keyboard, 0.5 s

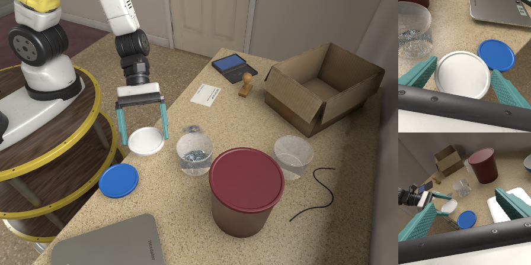R -348 299 201, 84 38 38, 31 22 -92, 110. L -156 527 456, 14 62 -77, -99 1 -17, 100. Camera 576, -2 74 67, 100 2 0

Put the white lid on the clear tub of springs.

L> d60 r55 s11 k5 q9 l1 x4
